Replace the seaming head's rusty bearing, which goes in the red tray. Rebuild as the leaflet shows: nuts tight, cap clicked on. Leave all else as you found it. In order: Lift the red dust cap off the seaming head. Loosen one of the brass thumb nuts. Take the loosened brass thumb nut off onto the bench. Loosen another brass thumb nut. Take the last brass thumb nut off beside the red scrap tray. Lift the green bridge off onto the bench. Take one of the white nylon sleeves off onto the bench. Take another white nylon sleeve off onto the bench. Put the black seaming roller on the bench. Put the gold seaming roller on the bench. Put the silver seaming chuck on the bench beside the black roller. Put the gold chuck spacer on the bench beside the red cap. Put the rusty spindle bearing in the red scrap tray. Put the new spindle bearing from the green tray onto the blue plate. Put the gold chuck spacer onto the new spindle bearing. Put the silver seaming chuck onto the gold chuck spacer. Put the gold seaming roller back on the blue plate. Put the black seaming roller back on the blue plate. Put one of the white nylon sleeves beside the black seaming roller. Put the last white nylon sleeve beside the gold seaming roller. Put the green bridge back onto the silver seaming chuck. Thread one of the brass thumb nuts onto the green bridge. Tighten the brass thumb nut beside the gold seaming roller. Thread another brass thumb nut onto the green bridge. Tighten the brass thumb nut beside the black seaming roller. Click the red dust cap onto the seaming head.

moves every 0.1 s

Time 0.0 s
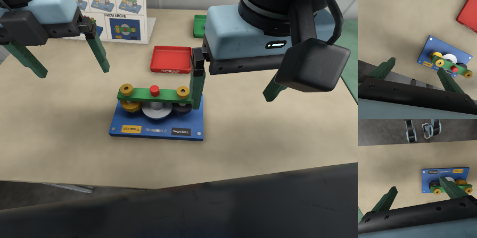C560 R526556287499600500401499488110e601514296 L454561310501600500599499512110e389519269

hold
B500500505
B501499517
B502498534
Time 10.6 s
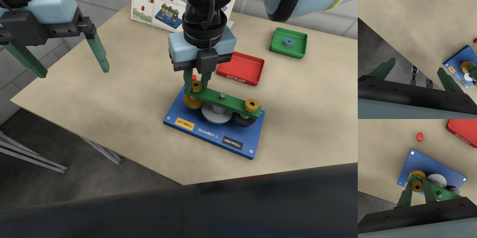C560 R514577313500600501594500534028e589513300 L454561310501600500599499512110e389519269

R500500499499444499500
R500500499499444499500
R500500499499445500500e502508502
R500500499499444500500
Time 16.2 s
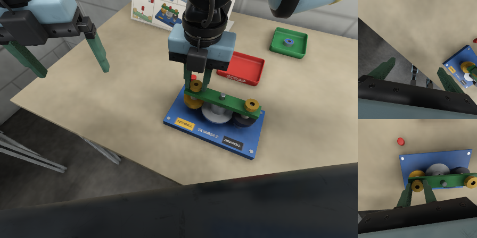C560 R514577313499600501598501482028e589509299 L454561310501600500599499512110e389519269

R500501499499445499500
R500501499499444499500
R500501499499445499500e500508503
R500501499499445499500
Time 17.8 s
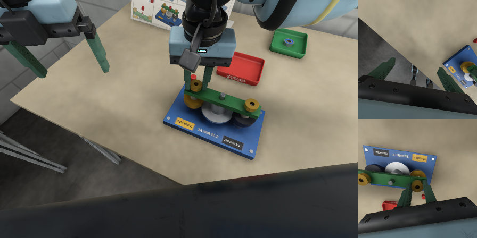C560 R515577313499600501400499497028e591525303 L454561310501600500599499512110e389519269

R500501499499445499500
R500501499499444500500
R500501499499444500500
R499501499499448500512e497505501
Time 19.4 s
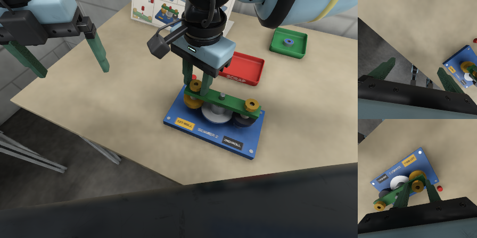C560 R514577313500600500435500576040e590522303 L454561310501600500599499512110e389519269

R500500500501555500500
R500500500501555500500
R500500500501555500500e499492498
R500500500501555500500
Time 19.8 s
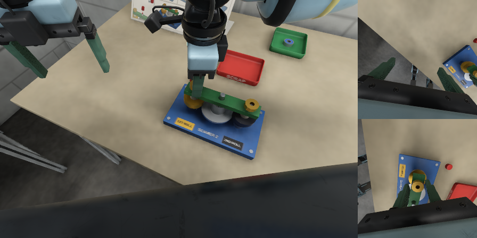C560 R514577313500600500513500599040e590519302 L454561310501600500599499512110e389519269

R500500500501555500500e499489497
R500500500500555500500
R500499500500555501500
R500500500501556500500e499490497
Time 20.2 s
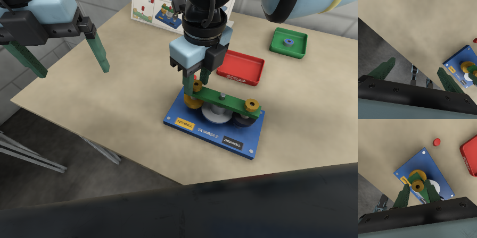C560 R514577313500600500582500557040e590515301 L454561310501600500599499512110e389519269

R500500501501555500500
R500500500501554500500
R501500500500555500500e498489496
R500500500500555500500
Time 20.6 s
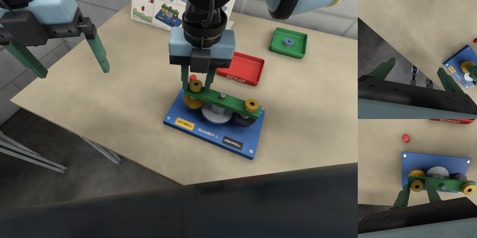C560 R515577313500600500597500478040e589511299 L454561310501600500599499512110e389519269

R500499500501556500500
R500499500501555500500e498487495
R500500500500555500500
R500500500500551500478
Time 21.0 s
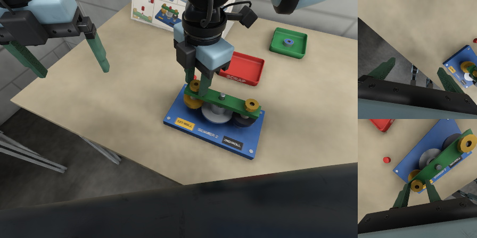C560 R514577313500600500549500413039e588506298 L454561310501600500599499512110e389519269

R500500501500532500500
R500500500500512500500
hold
hold
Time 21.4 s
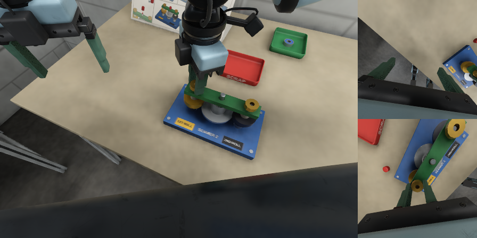C560 R514577313500600500531500405029e587504297 L454561310501600500599499512110e389519269

R501500500500476500500e502503501
R501500500500453500500
R500500500499445500500
R500500500499444500500
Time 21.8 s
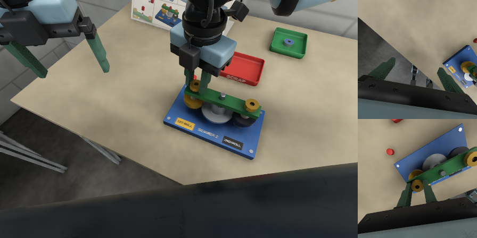C560 R514577313500600500583500444029e588507298 L454561310501600500599499512110e389519269

R500500499500444500500e501508503
R500500499500445500500
R500500499499445499500
R500500499499445499500
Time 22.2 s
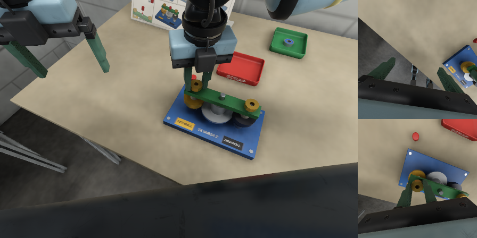C560 R514577313500600500597500524029e589512300 L454561310501600500599499512110e389519269

R500500499499445500500
R500500499499444500500e500509503
R500500499499444500500
R500500499499445500500
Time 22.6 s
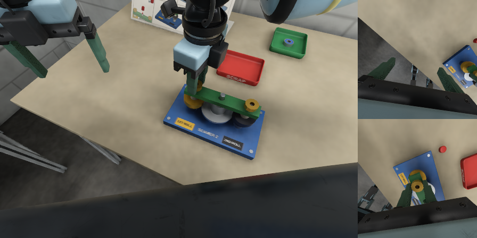C560 R515577313500600500547500588029e590517301 L454561310501600500599499512110e389519269

R500500499499445500500e500507502
R500500499499444500500
R500500499499444500500
R500500499499444500500
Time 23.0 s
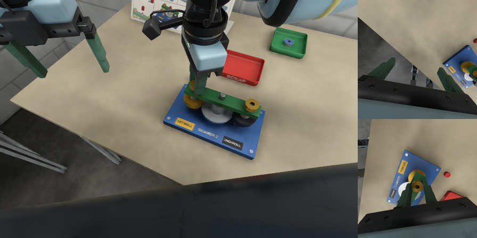C560 R515576313499600501466499594029e591520302 L454561310501600500599499512110e389519269

R500500499499444499500e499507502
R500500499498444499500
R500500498498445499500
R500500498499445500500e498507502
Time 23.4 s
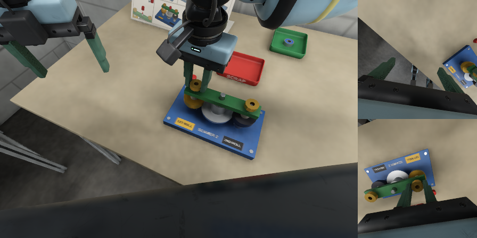C560 R515576313499600501407499538029e591524303 L454561310501600500599499512110e389519269

R500500498499445500500
R500500498499445499500
R500500498499444499500e498504501
R500500498499445499500
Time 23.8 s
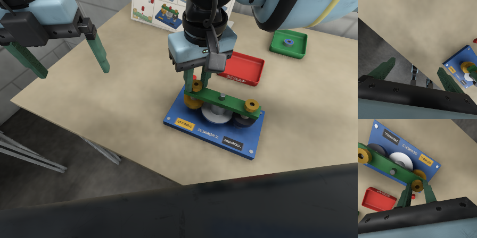C560 R515576313499600501410500456029e591526303 L454561310501600500599499512110e389519269

R500500498499445499500
R500500498499449499512
R500501498499468499500
R500500500500492500500
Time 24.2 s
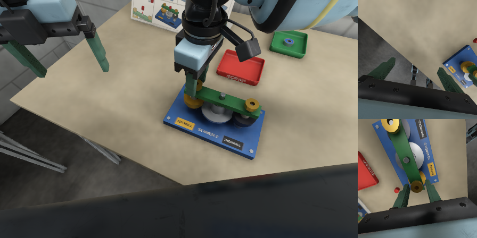C560 R515576313500600500449500414041e590529304 L454560310501600500599499512110e389519269

R500500501500522500500e500495499
R500500500500545500500
R500500500500553500500
R500500500500555500500e499494499
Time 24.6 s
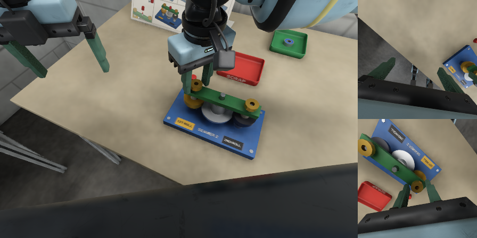C560 R515576313500600500408500461041e590527304 L454561310501600500599499512110e389519269

R500500500501555500500
R500500500501556500500e500490498
R500500500500555500500
R500500500500555500500
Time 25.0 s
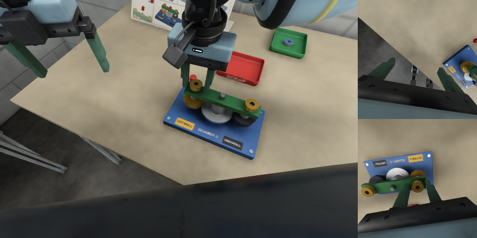C560 R515577313500600500409500543041e590524303 L454561310501600500599499512110e389519269

R500500500501555500500
R500500500501556500500e500492498
R500500500500555500500
R500499500501555500500e499491498
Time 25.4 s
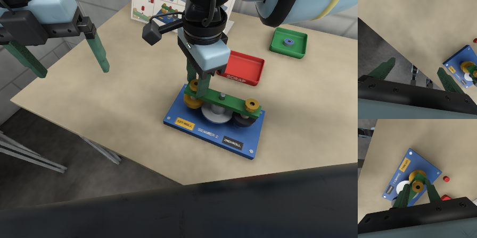C560 R515577313500600500471500596041e590521303 L454561310501600500599499512110e389519269

R500500500501555500500
R500500500501555500500e500489497
R500500500500555500500
R500499500500555500500
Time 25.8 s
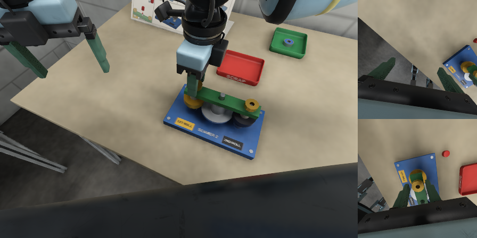C560 R514577313500600500551500586041e590517301 L454561310501600500599499512110e389519269

R500500501501556500500
R500500500501555500500e500488496
R500500500501555500500
R500500500501555500500
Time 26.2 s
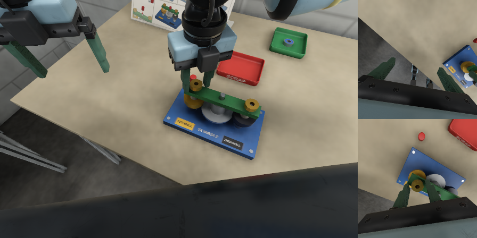C560 R514577313500600500598500519041e589513300 L454561310501600500599499512110e389519269

R500500500500555500500e498488496
R500500500500555500500
R500499501501555500500
R500500500501555500500
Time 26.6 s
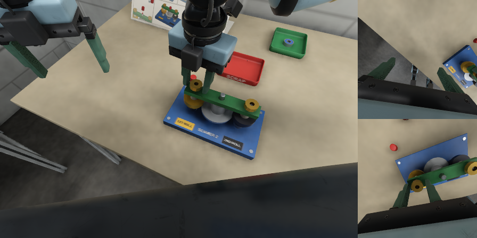C560 R514577313500600500580500440041e588508299 L454561310501600500599499512110e389519269

R500500500501555500500
R501500500500551500478e496486494
R500500500500532500500
R500499500500512500500
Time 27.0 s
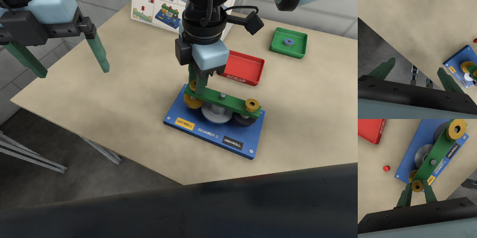C560 R514577313500600500532500405029e587503296 L454561310501600500599499512110e389519269

hold
hold
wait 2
R500500499500477500500
R500500499500453500500
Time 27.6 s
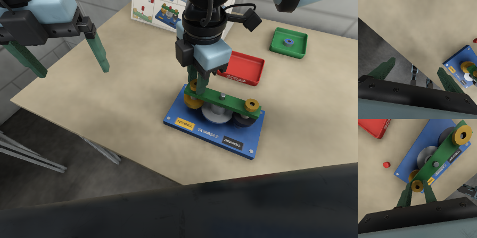C560 R514577313500600500553500415029e587504297 L454561310501600500599499512110e389519269

R500500499499445500500
R500500499499445500500
R500500499499445500500e502510504
R500500499499444499500
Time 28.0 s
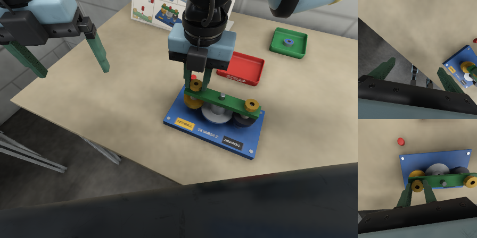C560 R514577313500600501599501483029e589510299 L454561310501600500599499512110e389519269

R500500499499445499500
R500500499499445499500
R500500499499445499500e501509503
R500500499499445500500
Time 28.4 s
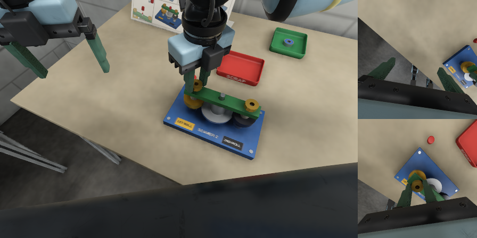C560 R514577313500600500579500561029e590515301 L454561310501600500599499512110e389519269

R500500499499444500500
R500500499499444500500
R500500499499444500500e500507502
R500500499499444500500
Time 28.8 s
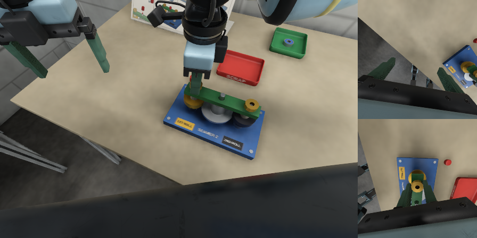C560 R514576313500600501506499600029e590519302 L454561310501600500599499512110e389519269

R500500499499445499500
R500500499499445499500
R500500499499445500500e500505501
R500500499498445500500
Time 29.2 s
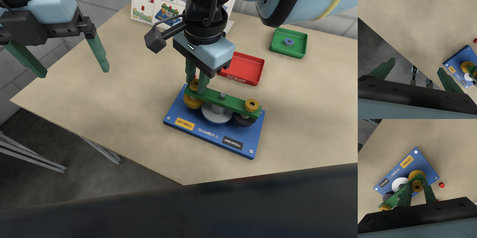C560 R514576313499600501431499572029e590521302 L454561310501600500599499512110e389519269

R500500499498445499500
R500500499499444499500
R500500499499444500500e498507502
R500500499499445500500
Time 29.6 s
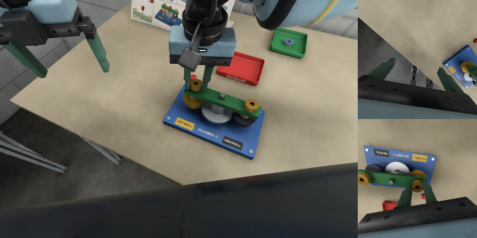C560 R514577313499600500400499498028e590526303 L454561310501600500599499512110e389519269

R500500499499444499500
R500500499499444499500e499504501
R499500499499444500500
R499500499499448500512
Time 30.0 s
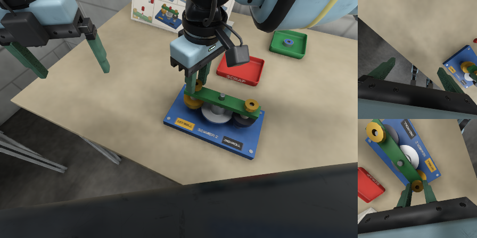C560 R515576314500600500435500424029e590528304 L454561310501600500599499512110e389519269

R499500499499468500500
R500500499500494500500
R500500500500522500500
R500500501500544500500e500493499 Le500501500
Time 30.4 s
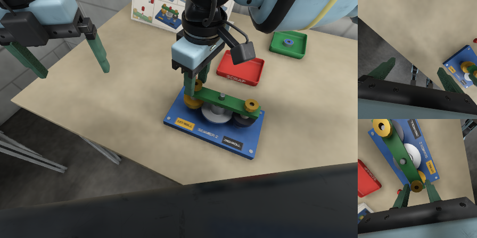C560 R514576313500600500431500428040e590529304 L454561310501600500599499512110e389519269

R500500500501553500500
R500500500501555500500
R501500500500556500500
R501500500500555500500e501491498
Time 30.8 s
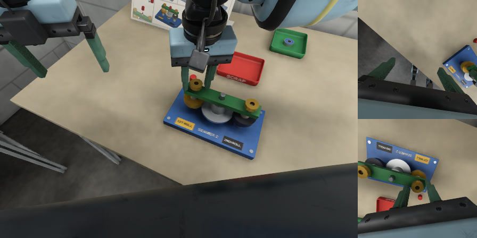C560 R515576313500600500400500503040e590526304 L454561310501600500599499512110e389519269

R500500500501555500500
R499500500501555500500
R500500500500555500500
R500499501500554500500e499491498
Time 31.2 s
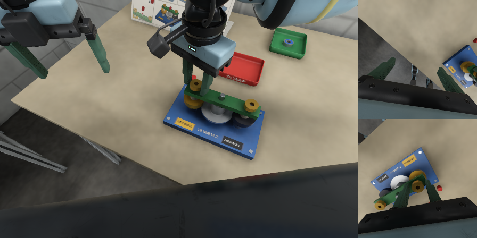C560 R514576313500600500435500576040e590524303 L454561310501600500599499512110e389519269

R500500500501555500500
R500500500501555500500
R500500500501555500500e500492498
R500500500500556500500
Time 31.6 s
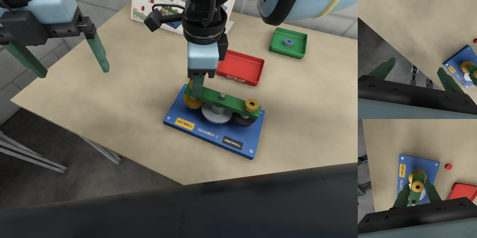C560 R514576313500600500512500599040e590520302 L454561310501600500599499512110e389519269

R500500500500555500500e499489497
R500500500501555500500
R500499500501554500500
R500500500501555500500
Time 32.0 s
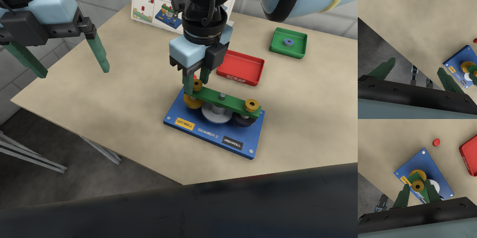C560 R514576313500600500582500557040e590516301 L454561310501600500599499512110e389519269

R500500501501555500500e499488496
R500500500501555500500
R500499500500556500500
R500500500500555500500
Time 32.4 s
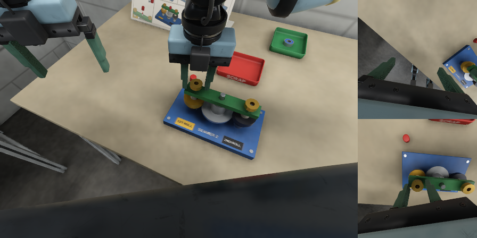C560 R514576313500600500598500478040e589511300 L454561310501600500599499512110e389519269

R501500500501556500500e498487495
R500500500501555500500
R500499500501555500500
R500500500500551500478e497487495
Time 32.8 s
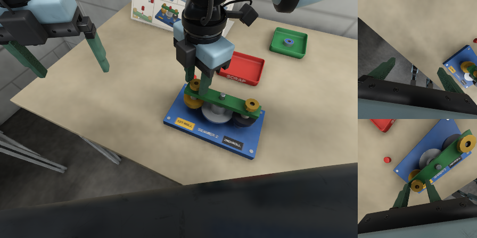C560 R514576313500600500549500413039e588506298 L454561310501600500599499512110e389519269

R500500500500532500500
R500500500500512500500
hold
hold
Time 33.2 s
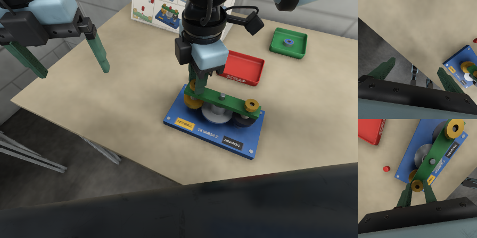C560 R514576313500600500531500405029e587504297 L454561310501600500599499512110e389519269

R500500500500477500500
R500499500500455500500
R500499500499447500500
R500499499499446500500
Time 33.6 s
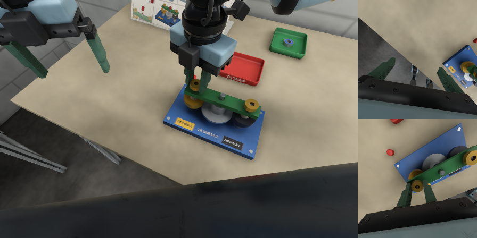C560 R514576313500600500582500442029e588508298 L454561310501600500599499512110e389519269

R500499499499447500500e502509503
R500499499499447500500
R500499499499446500500
R500499499499446499500
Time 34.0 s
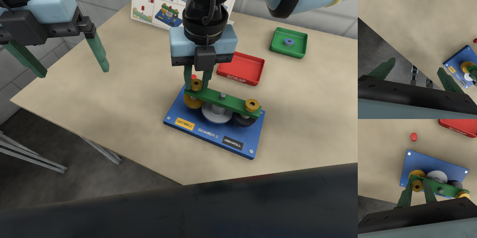C560 R514576313500600500598500519029e590512300 L454561310501600500599499512110e389519269

R500499499499447499500e501508503
R500499499499447500500
R500498499500446500500
R500498499500447500500e500507502
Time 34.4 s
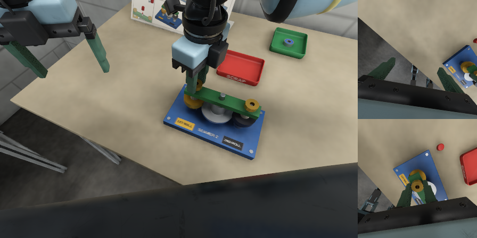C560 R515576313500600500555500584029e590517301 L454561310501600500599499512110e389519269

R500498499499447500500
R500498499499447500500
R500498499499446500500e500507502
R500498499499446500500
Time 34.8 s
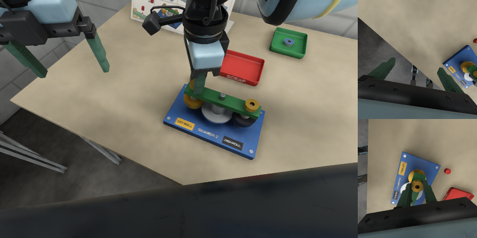C560 R514576313500600501478499597029e590520302 L454561310501600500599499512110e389519269

R500498499499447500500
R500498499499447499500e498506502
R500497499499447499500
R500497498499446499500
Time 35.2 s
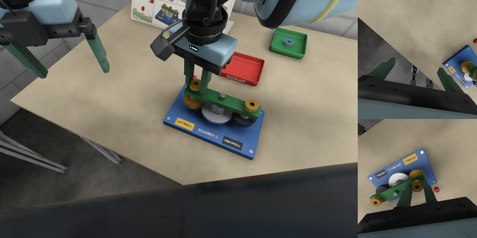C560 R515576313500600501414499551029e590524303 L454561310501600500599499512110e389519269

R500497498499446500500e499504501
R500497498499447500500
R500497498499447499500
R500497498499446499500
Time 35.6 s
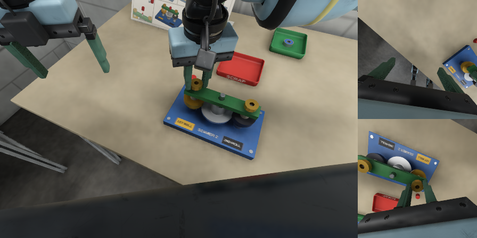C560 R515575313500600501403500474029e590527304 L454561310501600500599499512110e389519269

R500499499499447500500e499505501
R499500501499450500500
R500500501499469500500
R500500500500489500500
